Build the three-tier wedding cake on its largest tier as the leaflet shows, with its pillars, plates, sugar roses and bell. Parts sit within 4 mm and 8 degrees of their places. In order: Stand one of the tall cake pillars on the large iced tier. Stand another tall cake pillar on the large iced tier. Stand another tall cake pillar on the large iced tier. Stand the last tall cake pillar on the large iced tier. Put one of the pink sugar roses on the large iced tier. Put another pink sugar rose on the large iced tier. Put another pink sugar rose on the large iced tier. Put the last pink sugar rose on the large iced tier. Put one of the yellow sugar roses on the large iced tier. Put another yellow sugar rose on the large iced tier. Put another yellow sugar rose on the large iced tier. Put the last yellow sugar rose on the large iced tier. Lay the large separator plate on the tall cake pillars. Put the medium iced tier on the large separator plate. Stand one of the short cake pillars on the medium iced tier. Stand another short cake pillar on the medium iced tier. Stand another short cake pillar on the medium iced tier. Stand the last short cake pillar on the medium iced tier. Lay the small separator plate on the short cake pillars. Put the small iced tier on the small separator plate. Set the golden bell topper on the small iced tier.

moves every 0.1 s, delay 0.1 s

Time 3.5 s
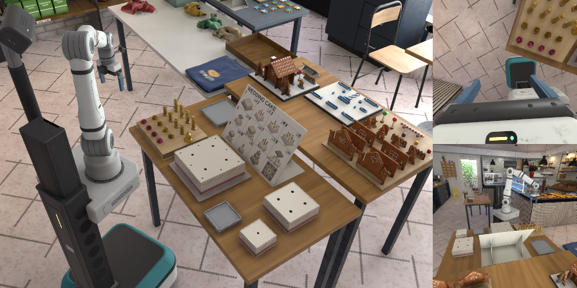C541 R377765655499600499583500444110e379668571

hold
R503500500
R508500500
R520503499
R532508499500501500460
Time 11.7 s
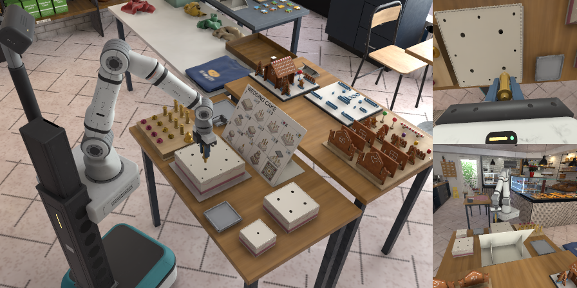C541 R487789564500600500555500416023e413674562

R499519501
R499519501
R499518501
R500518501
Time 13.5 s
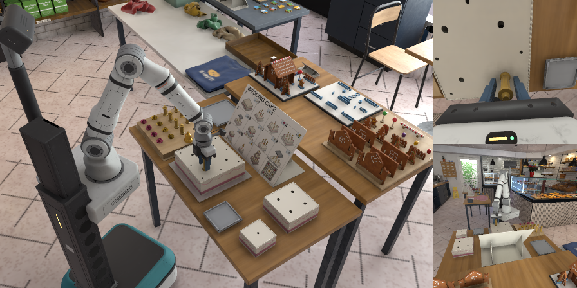C541 R486807565500600500555500416038e424678562

R501489500
R500478500
R499465500
R499456503
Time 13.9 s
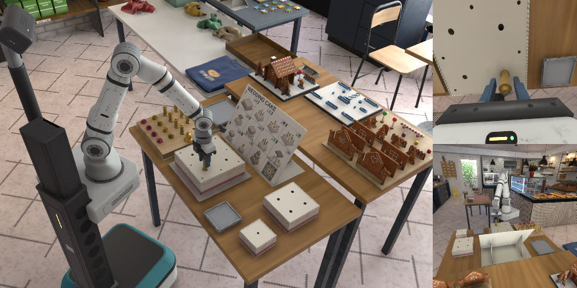C541 R487800565500600500555500416038e421677562

R498455509
R495463522
R491473537
R488484549
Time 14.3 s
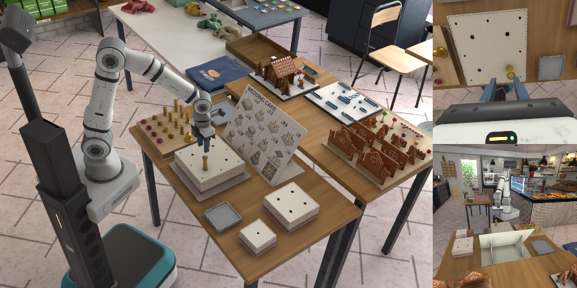C541 R485783571500600500555500416038e409672563

R487492554
R486499555
R486503555
R486505555
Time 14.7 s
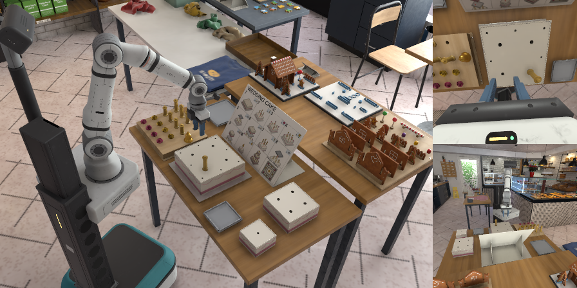C541 R479780593500600499555499416038e405671568

R487507555
R487508555
R487509555
R487510555
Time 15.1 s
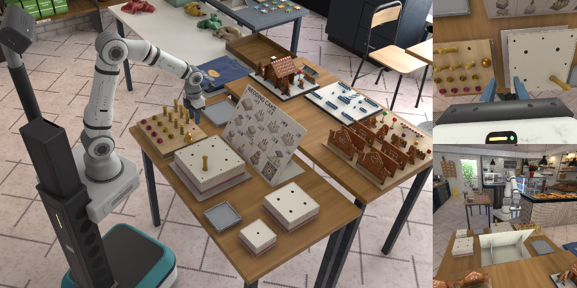C541 R474783616500600499555499416038e407673576

R487511555
R486512555
R486513555
R487515554
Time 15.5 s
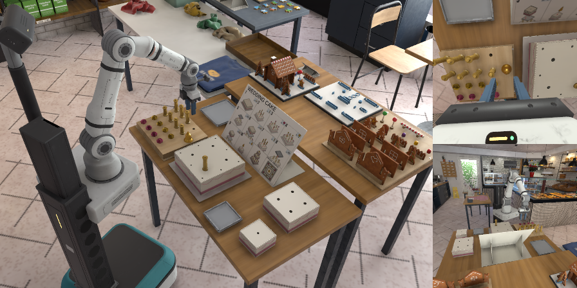C541 R468787639500600499555499416038e410676586

R487517554
R488519549502500500500
R490522541
R494523527
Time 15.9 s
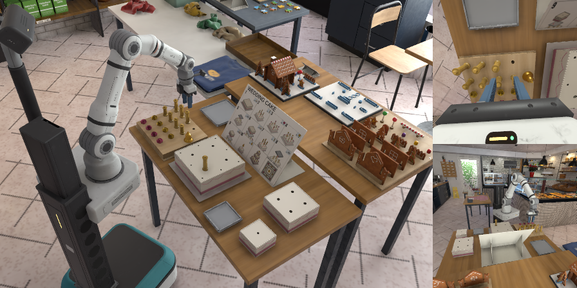C541 R463794660500600499555500416038e413682600

R497524513
R499520503
R500512499
hold
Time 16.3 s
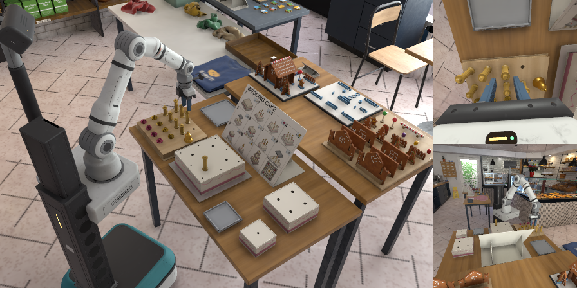C541 R462803665500600500555500416038e416687607

R500501500
hold
hold
hold
R501504500
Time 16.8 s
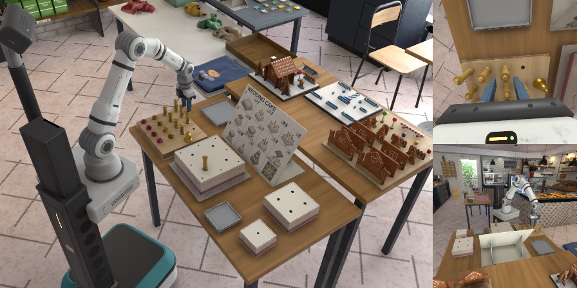C541 R462804665500600500555500416038e417687607

R501510500
R501519499
R501526499
R501530500
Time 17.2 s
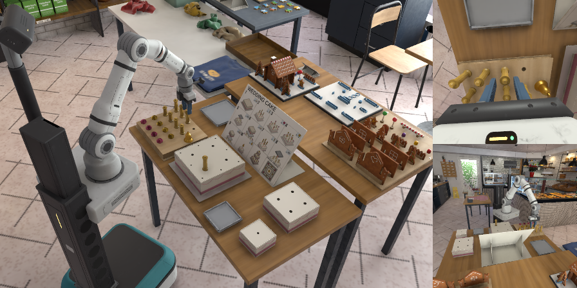C541 R462809665500600500555500416038e418689609

R500530500
R499523500
R499514500
R500507500
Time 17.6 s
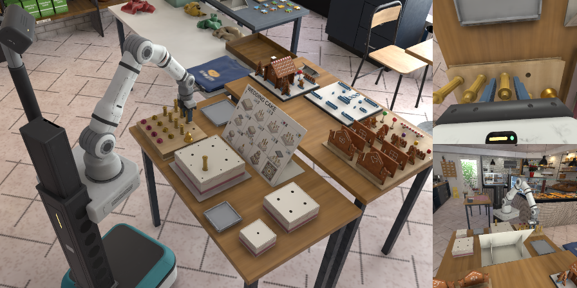C541 R463820665500600500555500416038e422694614

hold
hold
R500499499500500500462
hold
hold
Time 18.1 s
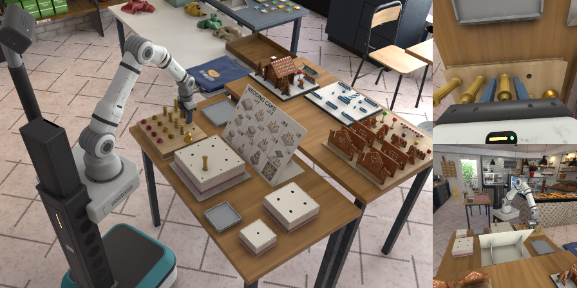C541 R463821665500600500555500416038e423695615

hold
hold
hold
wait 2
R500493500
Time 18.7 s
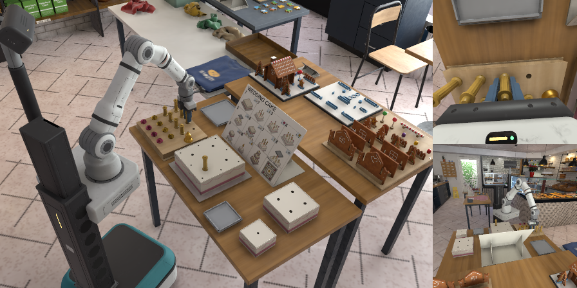C541 R463821665500600500555500416023e423695614

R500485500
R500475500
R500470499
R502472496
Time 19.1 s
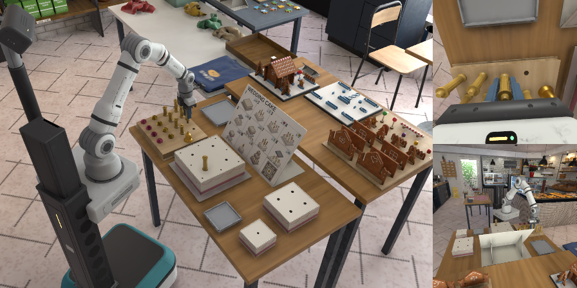C541 R463814665500600500555500416024e421693612

R506479489
R514483477
R520482465
R524482457
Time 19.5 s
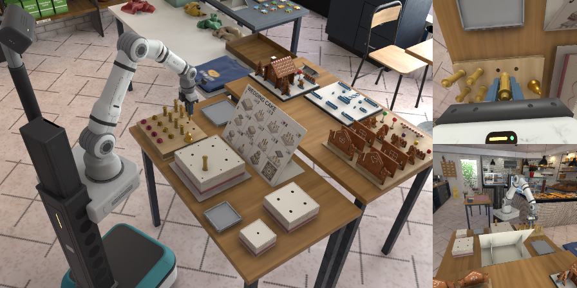C541 R466805658500600500555500416023e419688606

R526482454
R527484453
R527484452
R527484451
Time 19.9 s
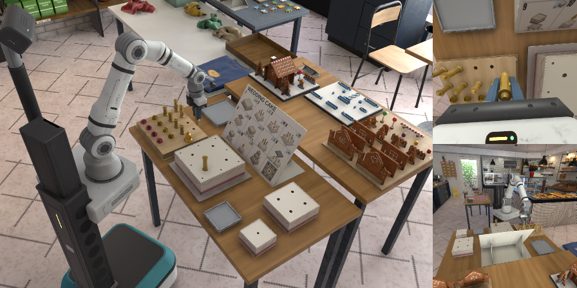C541 R477798639500600501555501416023e420682594

R528484452
R527485452
R528486452
R527486452498500500500
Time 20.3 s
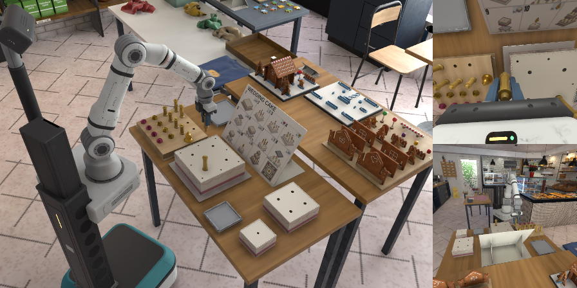C541 R488792619500600501555501416023e421680584

R528486452
R528487452
R528488452
R527489453
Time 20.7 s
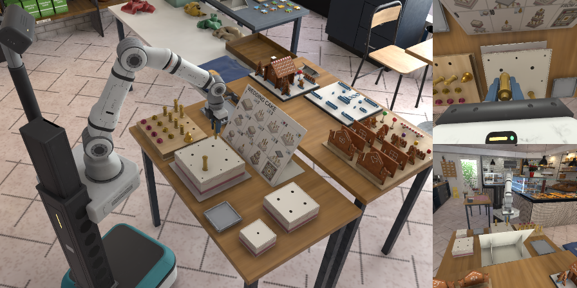C541 R500786598499600500555500416023e424679576

R525491456
R520496465
R514502475
R507510488
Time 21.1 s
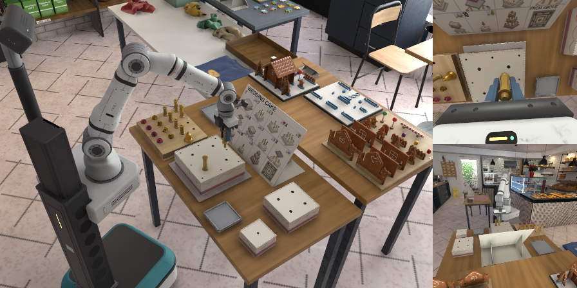C541 R509783582499600500555500416023e428681569

R502515496
R500513500
R500507500
hold
